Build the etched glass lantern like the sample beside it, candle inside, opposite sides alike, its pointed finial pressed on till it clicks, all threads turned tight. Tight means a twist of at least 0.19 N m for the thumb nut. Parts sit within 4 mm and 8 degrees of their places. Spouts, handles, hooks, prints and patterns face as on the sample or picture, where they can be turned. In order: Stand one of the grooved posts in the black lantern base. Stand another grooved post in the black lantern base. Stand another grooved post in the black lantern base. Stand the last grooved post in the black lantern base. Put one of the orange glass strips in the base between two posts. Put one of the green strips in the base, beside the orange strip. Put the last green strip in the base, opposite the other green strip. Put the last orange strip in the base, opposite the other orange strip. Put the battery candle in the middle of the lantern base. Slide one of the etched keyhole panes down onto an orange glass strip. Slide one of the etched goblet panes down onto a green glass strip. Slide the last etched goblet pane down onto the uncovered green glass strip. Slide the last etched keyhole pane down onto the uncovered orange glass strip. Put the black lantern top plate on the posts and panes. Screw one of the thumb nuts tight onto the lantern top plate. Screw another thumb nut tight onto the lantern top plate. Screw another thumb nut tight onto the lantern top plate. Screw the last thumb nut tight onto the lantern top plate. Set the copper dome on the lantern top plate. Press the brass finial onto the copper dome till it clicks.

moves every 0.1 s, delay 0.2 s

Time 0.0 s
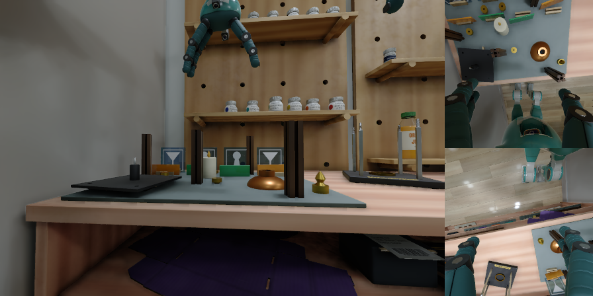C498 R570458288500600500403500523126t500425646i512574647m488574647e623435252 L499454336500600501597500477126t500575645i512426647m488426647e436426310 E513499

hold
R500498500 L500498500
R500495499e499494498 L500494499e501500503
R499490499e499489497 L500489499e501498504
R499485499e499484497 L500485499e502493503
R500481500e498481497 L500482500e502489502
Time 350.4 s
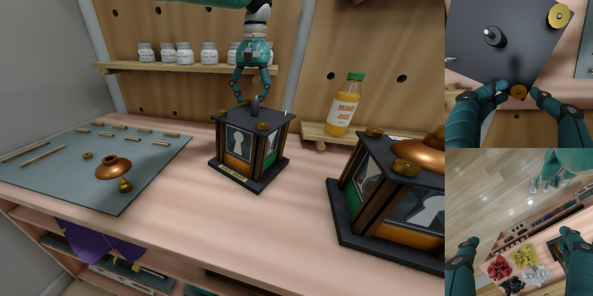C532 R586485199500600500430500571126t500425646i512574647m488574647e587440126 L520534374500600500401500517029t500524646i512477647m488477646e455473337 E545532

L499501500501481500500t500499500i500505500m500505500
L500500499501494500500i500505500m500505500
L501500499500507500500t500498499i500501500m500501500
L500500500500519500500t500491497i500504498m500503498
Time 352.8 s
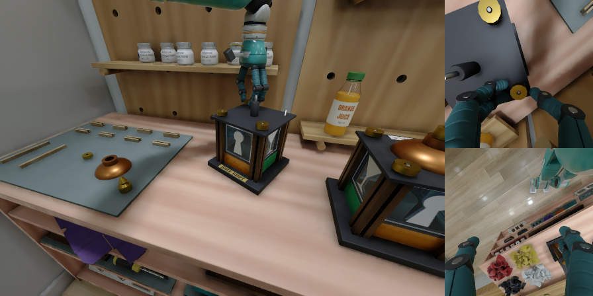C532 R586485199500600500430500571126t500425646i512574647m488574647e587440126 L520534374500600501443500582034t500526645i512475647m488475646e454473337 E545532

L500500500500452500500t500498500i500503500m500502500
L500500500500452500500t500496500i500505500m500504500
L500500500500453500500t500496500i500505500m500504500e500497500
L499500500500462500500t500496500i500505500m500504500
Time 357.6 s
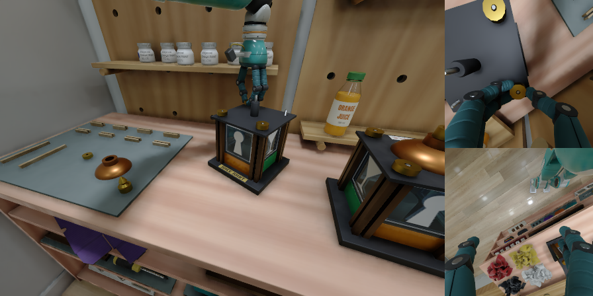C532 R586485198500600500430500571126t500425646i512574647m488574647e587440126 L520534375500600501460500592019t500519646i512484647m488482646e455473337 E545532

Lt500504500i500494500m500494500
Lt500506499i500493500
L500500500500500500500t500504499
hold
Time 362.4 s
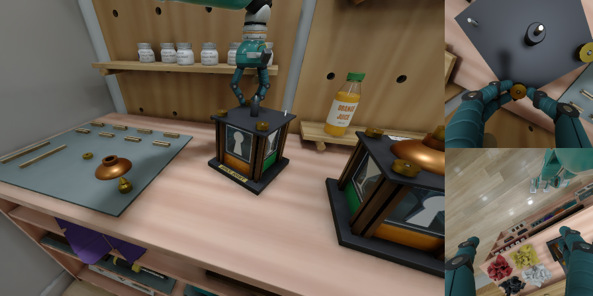C532 R586485199500600500430500571126t500425646i512574647m488574647e587440126 L520534374500600500402500481020t500520646i512482647m488483646e455473337 E545532

L500500499500542500500t500491497i500507498m500504498
L500500499500545500500t500488496i500509497m500506497
L500500499500545500500t500488496i500509497m500508497
L500500499501546500500t500487496i500510497m500509497
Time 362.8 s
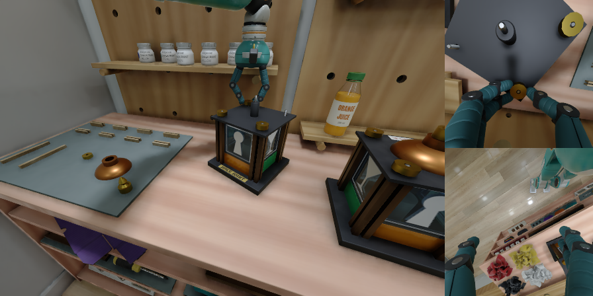C532 R586485199500600499430500571126t500425646i512574647m488574647e587440126 L520534374501600500406500534018t500519645i512483646m488484646e455473337 E545532

L500500499501545500500t500489496i500508497m500508497
L500500499500540500500t500496498i500503499m500503499
L500500499500532500500t500501500i500499500m500499500
L500500499500519500500t500502500i500497500m500497500
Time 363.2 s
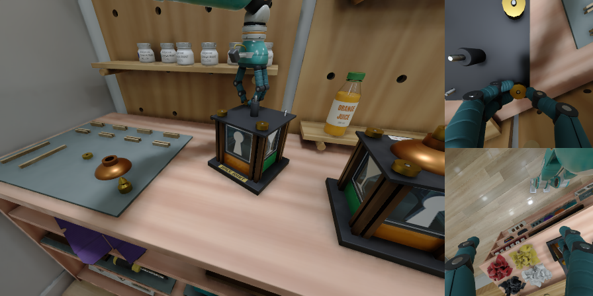C532 R586485198500600500430500571126t500425646i512574647m488574647e587440126 L520534375501600501446499584017t500518645i512484646m488484646e454473337 E545532

Lt500503500i500496500m500496500
L499500500t500504500i500495500m500495500
L499500500500500500500t500505500i500494500m500493500
hold
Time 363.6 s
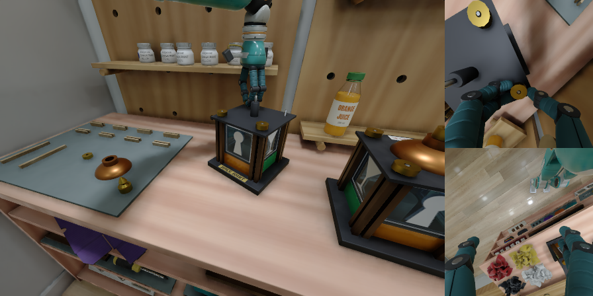C532 R586485198500600500430500571126t500425646i512574647m488574647e587440126 L520534374501600501467499594024t500522645i512481646m488481646e454473337 E545532

Lt500502500
L500500500500495500500
L500500500500481500500m500499501
L500500500500467500500
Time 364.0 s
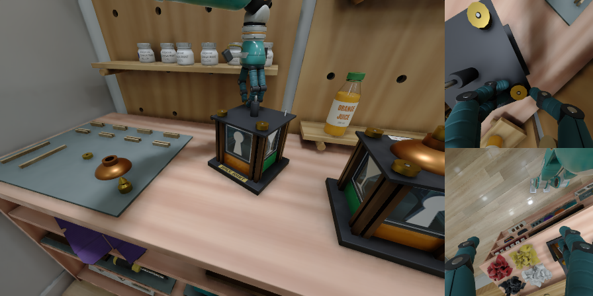C532 R586485199500600500430500571126t500425646i512574647m488574647e587440126 L519534374501600501466499594033t500526645i512476646m488475646e454473337 E545532

L500500500500458500500
L500500500499454500500
L501500500499452500500
L501500500500452500500t500495500i500504501m500506500
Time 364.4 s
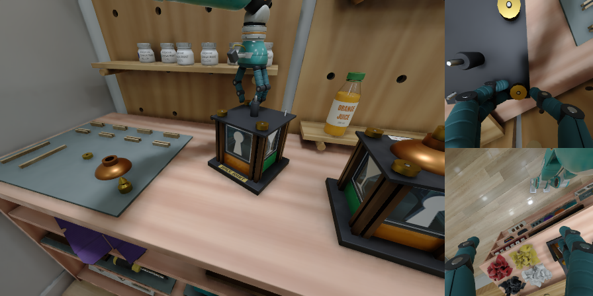C532 R586485199500600500430500571126t500425646i512574647m488574647e587440126 L519534374501600501425500566034t500526646i512476646m488474647e454473337 E545532

L500499500500453500500
L500499500500457500500t500495500i500505500m500506500
L500500501500467501500t500495500i500506500m500506500
L501500500500480501500t500495500i500506500m500506500
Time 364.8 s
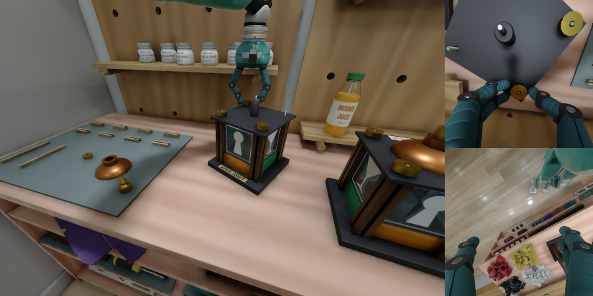C532 R586485198500600500430500571126t500425646i512574647m488574647e587440126 L520534374501600501400501503026t500522645i512479647m488479647e454473337 E545532

L501500500500493500500t500501500i500505500m500506500
L500500500500506500500t500498499i500502499m500502499
L500501500499518500500t500490497i500505498m500506498
L500500500499528500500t500484494i500509496m500510496
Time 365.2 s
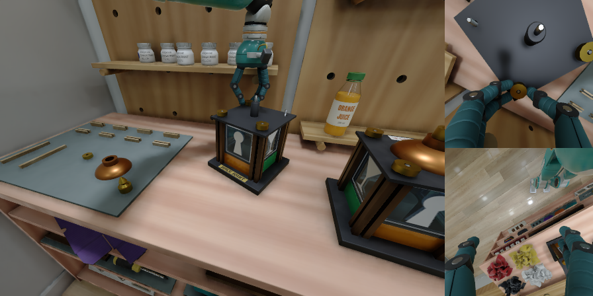C532 R586485198500600500430500571126t500425646i512574647m488574647e587440126 L520534374500600501402500480021t500522646i512483647m488483648e455473337 E545532

L500500500500538500500t500482493i500512496m500513495
L500500500500544499500
L500500500500545499500i500512496m500513495
L500500500500545500500
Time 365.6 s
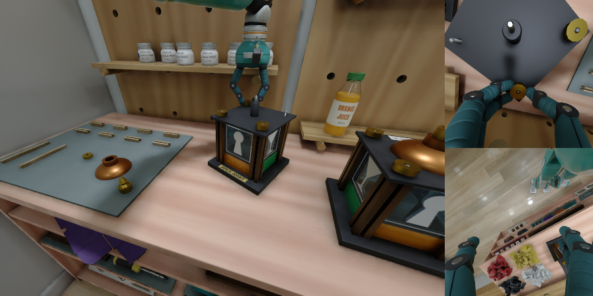C532 R586485199500600499430500571126t500425646i512574647m488574647e587440126 L520535375500600500403500525018t500519645i512484646m488484647e455473337 E545532

L500500499500545500500
L500499499500543500500t500490496i500507497m500508497
L500499500500538500500t500498500i500501500m500501500
L500500500500528500500t500501500i500499500m500499500
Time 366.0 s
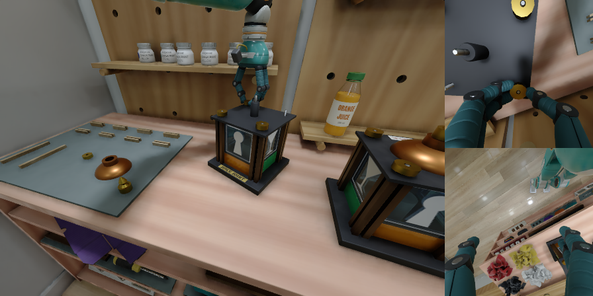C532 R586485199500600500430500571126t500425646i512574647m488574647e587440126 L520535375500600500439500579017t500519645i512485646m488484647e455473337 E545532

L500500499500514500500t500502500i500498500m500498500
Lt500503500i500497500m500497500
Lt500505500i500493500m500492500
Lt500506500i500493500
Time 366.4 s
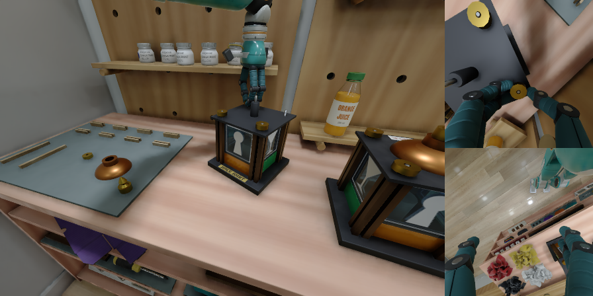C532 R586485198500600500430500571126t500425646i512574647m488574647e587440126 L520534374500600500468500595023t500522646i512482647m488482647e455473337 E545532

Lt500503500
hold
L500500501500491500500
L500500501500476500500
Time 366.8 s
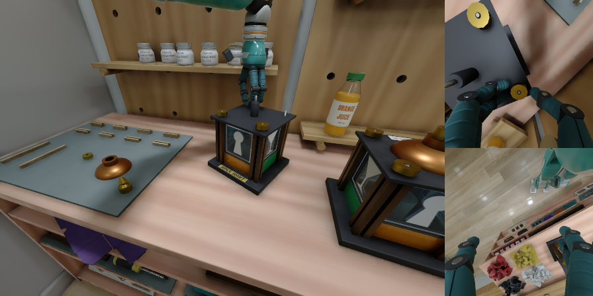C532 R586485198500600500430500571126t500425646i512574647m488574647e587440126 L520535374500600500468500595035t500527646i512476647m488475647e455473337 E545532

L500500500500463500500
L500500500500456500500
L500500500500453500500
L500500500500451500500t500498500i500501500m500502500
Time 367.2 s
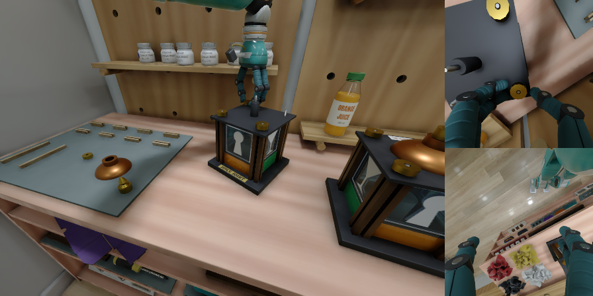C532 R586485198500600500430500571126t500425646i512574647m488574647e587440126 L520535374500600500434500575035t500527646i512475647m488474647e455473337 E545532

L500500500500451501500t500494500i500505500m500506500
L500499500500451501500m500507500
L500500500500459500500t500494500i500505500m500507500
L499500500500471500500t500494500i500506500m500507500
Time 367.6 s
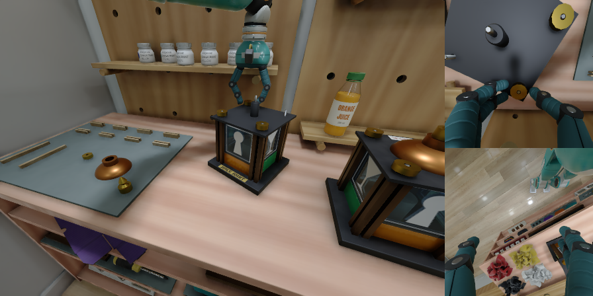C532 R586485199500600500430500571126t500425646i512574647m488574647e587440126 L520535375500600500401500514029t500523646i512477647m488478647e455474337 E545532

L499500500500485500500t500499500i500505500m500507500
L500500500500496500500t500500499i500502500m500504499
L500500500500509500500t500492497i500505498m500506497
L500500499500521500500t500484494i500509496m500509495
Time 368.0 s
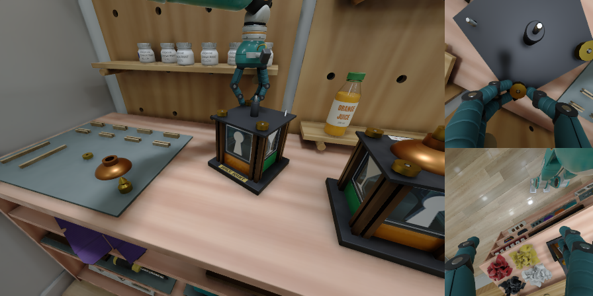C532 R586485199500600500430500571126t500425646i512574647m488574647e587440126 L520534375500600500403500478021t500521646i512482647m488484648e455474337 E545532

L500500499500532500500t500481492i500512495m500512495
L500500499500540499500t500482493
L500499499500544499500t500484493i500513495
L500499499500546500500
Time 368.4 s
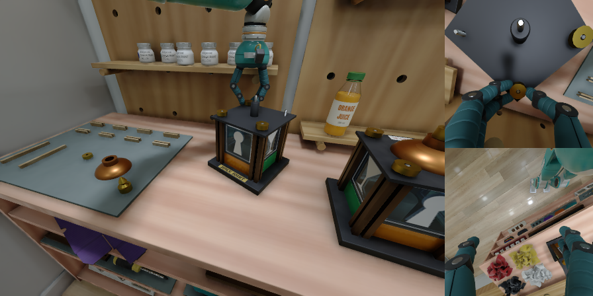C532 R586485199500600499430500571126t500425646i512574647m488574647e587440126 L519535375500600500401500512017t500518645i512482647m488485646e455474337 E545532

L500499499500546500500
L500499499500546500500t500485494
L500499499500542500500t500493497i500506498m500506498
L499499499500536500500t500501500i500499500m500499500
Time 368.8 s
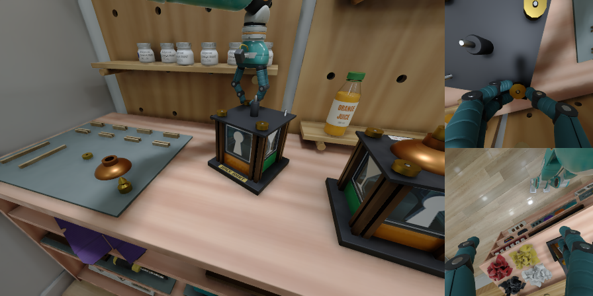C532 R586485199500600499430500571126t500425646i512574647m488574647e587440126 L520535375500600500429500571017t500518645i512482646m488485646e455473337 E545532

L499499499500524500500t500501500i500498500m500498500
L499499499500511500500t500502500i500497500m500497500
Lt500503500i500496500m500496500
L500500500t500506500i500495500m500492500
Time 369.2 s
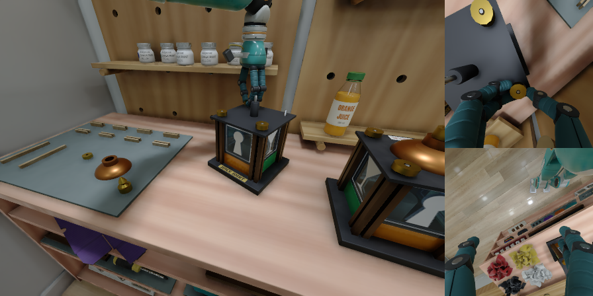C532 R586485198500600500430500571126t500425646i512574647m488574647e587440126 L520534375500600500466500594021t500520646i512481647m488483647e455473337 E545532

hold
Lt500503500
L500500500500497500500
L500500500500485500500
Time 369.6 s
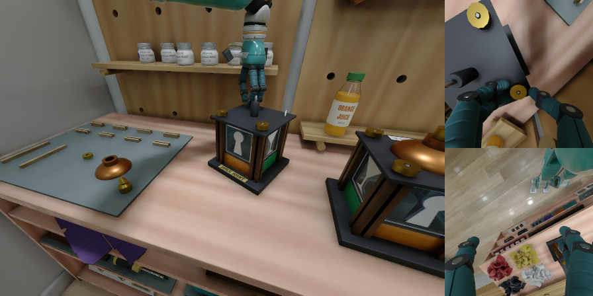C532 R586485199500600500430500571126t500425646i512574647m488574647e587440126 L520534375500600500467500595033t500526646i512476647m488476647e455473337 E545532

L500500500500471500500
L500500500500460500500
L500500500500454500500
L500500500500452500500
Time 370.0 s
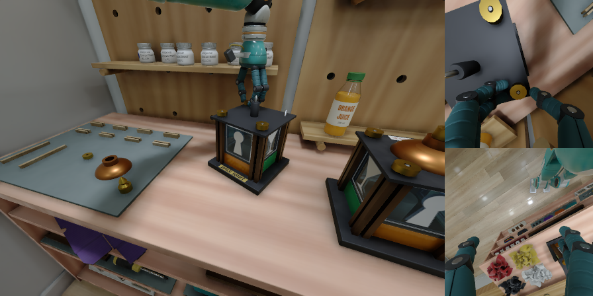C532 R586485199500600500430500571126t500425646i512574647m488574647e587440126 L520534374500600500441500581034t500526646i512475647m488475647e455474337 E545532

L500500500500452501500t500496500i500504500m500505500
L500500500500452501500t500495500i500505500
L500500500500453500500t500495500i500505500m500505500
L500500500500463500500t500495500i500505500m500505500
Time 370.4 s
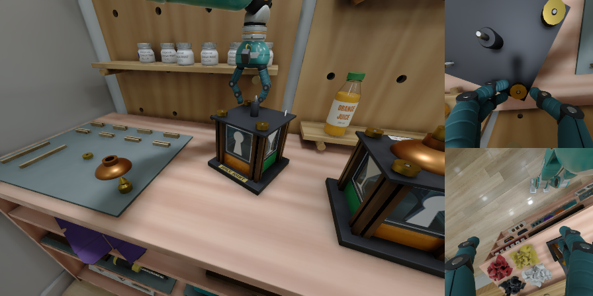C532 R586485199500600500430500571126t500425646i512574647m488574647e587440126 L520534374500600500403500524030t500524646i512477647m488477647e455474337 E545532

L500501500500476500500t500495500i500505500m500505500
Lt500495500i500505500m500505500
L500500499500501500500t500500499i500500499m500505500
L500500500500514500500m500506500
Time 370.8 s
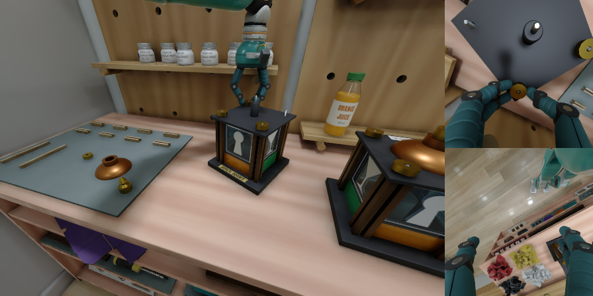C532 R586485199500600500430500571126t500425646i512574647m488574647e587440126 L520535374500600500403500477020t500520646i512482647m488482647e455474337 E545532

L500501500500526500500t500494498i500504499m500503499
L500500500500536500500t500488497i500509498m500505497
L500500499500542500500t500487496m500506497
L500500499500545500500t500487495i500509497m500508496
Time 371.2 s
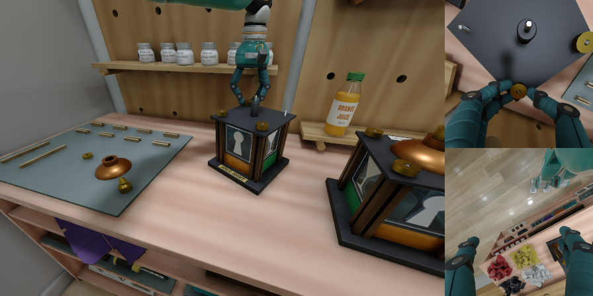C532 R586485199500600499430500571126t500425646i512574647m488574647e587440126 L520535375500600501400500503018t500519645i512483646m488485647e455474337 E545532

L500500499500545500500t500487495i500510496m500509496
L500500499500545500500t500486494i500511496m500511496
L500500499500545500500t500488496i500509497m500508497
L500500499500539500500t500496499i500503500m500503500
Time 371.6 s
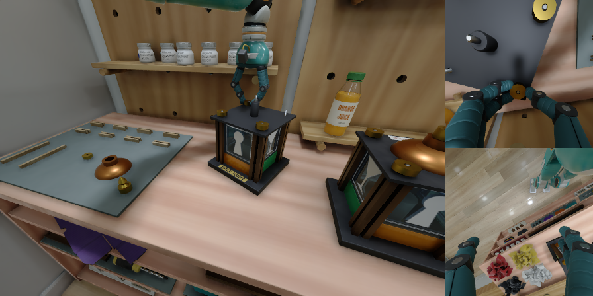C532 R586485199500600499430500571126t500425646i512574647m488574647e587440126 L520535375500600501423500563017t500518645i512483646m488485646e455474337 E545532

L500500499500531500500t500501500i500499500m500499500
L499500499500518500500t500502500i500498500m500498500
L499500499500507500500t500503500i500496500m500496500
Lt500503500i500495500m500495500
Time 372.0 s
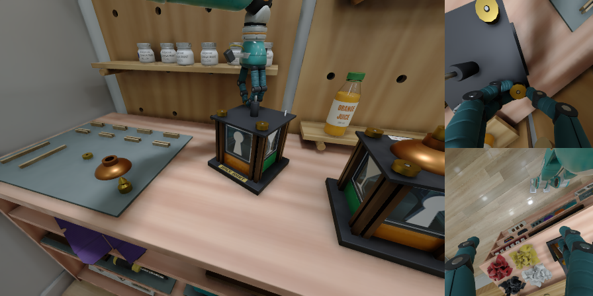C532 R586485198500600500430500571126t500425646i512574647m488574647e587440126 L520535374500600501464499593019t500520646i512482647m488484647e455474337 E545532

Lt500506499i500494500m500492500
Lm500494500
Lt500503500i500497500
L500500500500493500500
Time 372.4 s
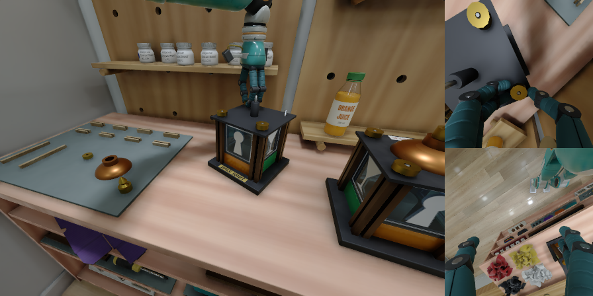C532 R586485199500600500430500571126t500425646i512574647m488574647e587440126 L519535374500600501467499594030t500525645i512477647m488477647e454474337 E545532

L500500500500479500500
L500500500500466500500
L500500500500457500500
L500500500500453500500
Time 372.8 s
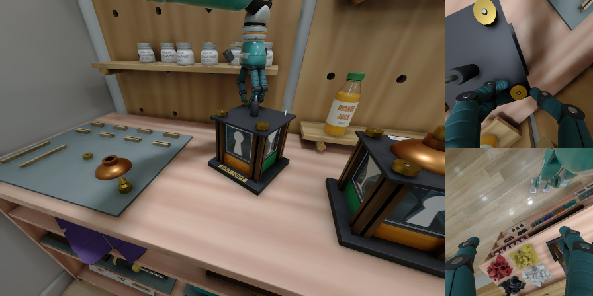C532 R586485199500600500430500571126t500425646i512574647m488574647e587440126 L519535374500600501449499586034t500527646i512475647m488475647e454474337 E545532

L500500500500452500500
L500500500500453500500t500495500i500505500m500505500e501497500
L500500500500453500500
L501499501500457500500t500495500i500505500m500505500
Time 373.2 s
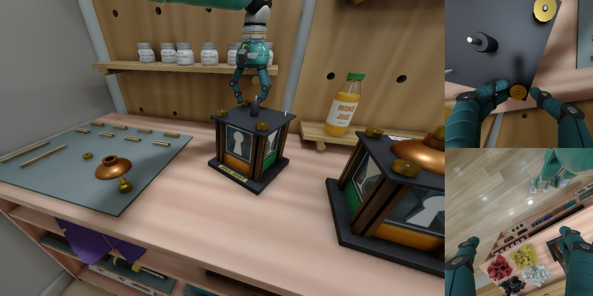C532 R586485199500600500430500571126t500425646i512574647m488574647e587440126 L519535374500600501406500534034t500526646i512475647m488475647e455474337 E545532

L501500500499468500500t500495500i500505500m500505500
L501500500499482500500t500495500i500505500m500505500
L501500500500495500500t500500499i500505500m500505500
L501500500500507500500i500502500m500506500
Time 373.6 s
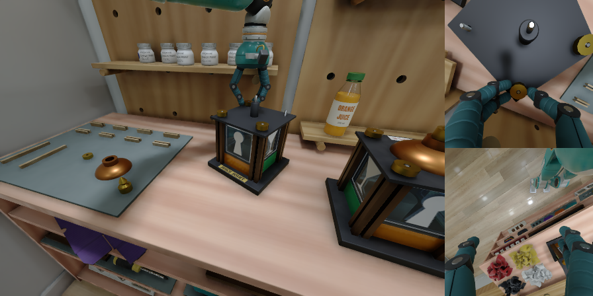C532 R586485199500600500430500571126t500425646i512574647m488574647e587440126 L520535375500600500402500480022t500521646i512481647m488481647e455473337 E545532

L500500500500519500500t500493498i500503499m500504499
L500500500500529500500t500485496i500507497m500506497
L500500500500538500500i500508497m500506497
L500500500500544499500m500508497
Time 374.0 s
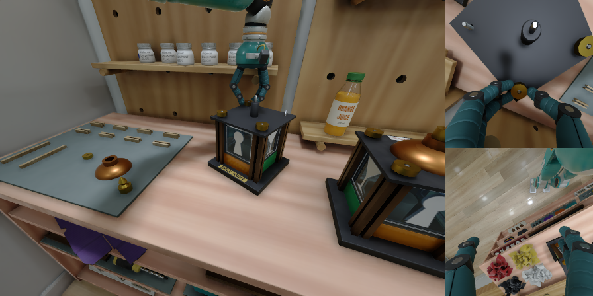C532 R586485199500600500430500571126t500425646i512574647m488574647e587440126 L520535375500600500400500496020t500521645i512484647m488484647e455473337 E545532

L501500500500545499500t500487495i500509496m500509496
L501500500500545500500
L500499500500546500500i500509497
L500499499500543500500t500493498i500505499m500505499
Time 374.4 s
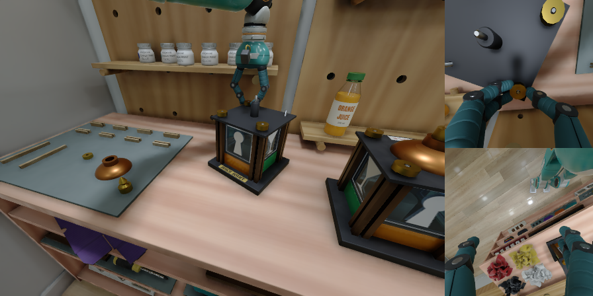C532 R586485199500600500430500571126t500425646i512574647m488574647e587440126 L520535375500600500417500556018t500519646i512484646m488484646e455473337 E545532

L500499499500537500500t500499500i500501500m500501500
L500499499500526500500t500501500i500499500m500499500
L500500500500513500500t500502500i500498500m500498500
Lt500503500i500496500m500496500
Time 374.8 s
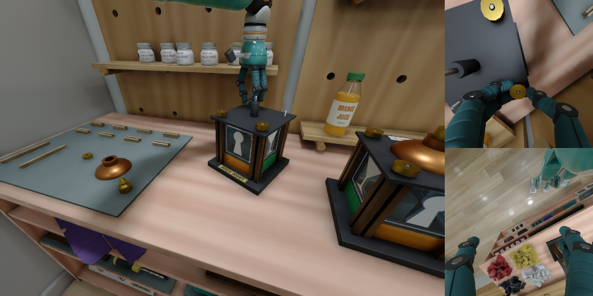C532 R586485198500600500430500571126t500425646i512574647m488574647e587440126 L520535374500600501462500592020t500520646i512483647m488483647e455473337 E545532

Lt500506500i500493500m500493500
hold
Lt500503500
L500500500500499500500t500500499
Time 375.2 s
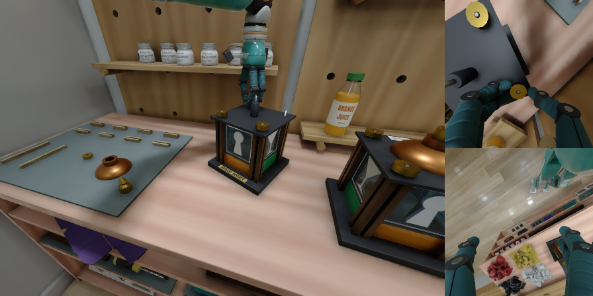C532 R586485199500600500430500571126t500425646i512574647m488574647e587440126 L520535375500600501468500595030t500525646i512478647m488478647e455473337 E545532

L500500500500487500500
L500500500500473500500
L500500500500462500500
L500500500500455500500
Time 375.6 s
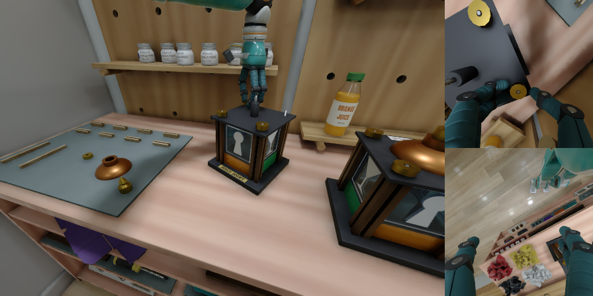C532 R586485198500600500430500571126t500425646i512574647m488574647e587440126 L520535375500600501456500590033t500526645i512475647m488475647e455473337 E545532

L500500500500452500500
L500500500500451500500t500498500i500503500m500503500
L500500500500451500500t500496500i500505500m500505500
L500500500500452500500t500496500i500505500m500505500
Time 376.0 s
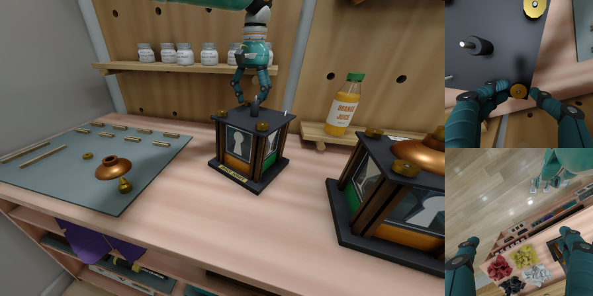C532 R586485199500600500430500571126t500425646i512574647m488574647e587440126 L520535375500600501410500544033t500526645i512475647m488475647e455474337 E545532

L499500499500461500500t500496500i500506500m500506500
L499500499500473500500t500496500i500506500m500506500
Lt500501500i500506500m500506500
L500500500500499500500t500501500i500501500m500506500
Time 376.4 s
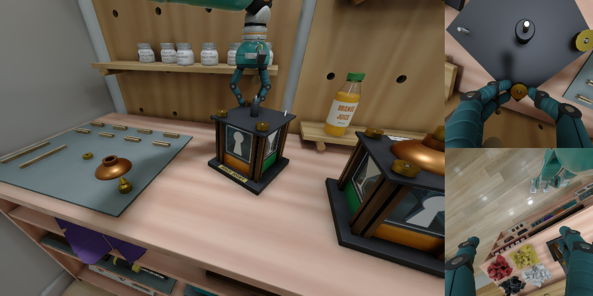C532 R586485199500600500430500571126t500425646i512574647m488574647e587440126 L520535374500600501401500483023t500521645i512481647m488481647e455474337 E545532

L500500500500512500500t500495498i500504498m500504498
L499501500500523500500t500488496i500508496m500508496
L499500500500534500500t500486496i500511496m500509496
L499500500500541500500t500489497i500509497m500508497
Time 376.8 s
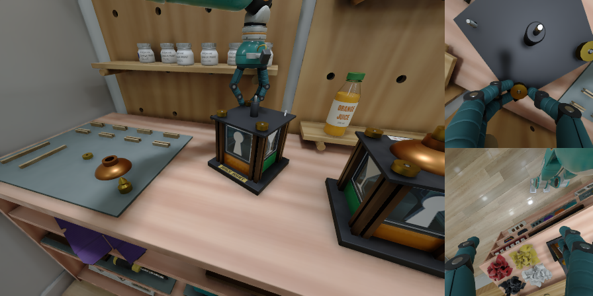C532 R586485199500600500430500571126t500425646i512574647m488574647e587440126 L520535374500600501401500488020t500521645i512483647m488484647e455474337 E545532

L500500500500544500500i500510497
L500500499500545500500t500489496i500511496m500509497
L500500499500546500500
L500500499500545500500t500492497i500508497m500507498
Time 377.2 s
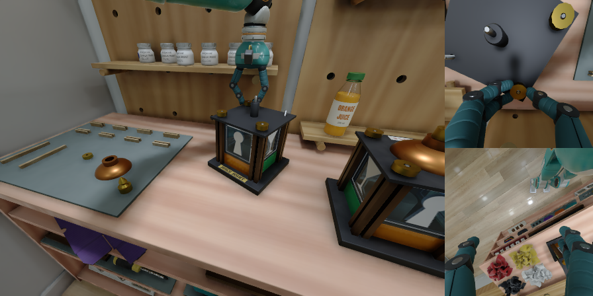C532 R586485198500600500430500571126t500425646i512574647m488574647e587440126 L520535374500600501411500546018t500519645i512483647m488485646e455474337 E545532

L499500499500540500500t500496499i500503499m500503499
L499500499500534500500t500501500i500499500m500499500
L499500500500521500500t500502500i500498500m500498500
L499500500500508500500t500503500i500497500m500497500
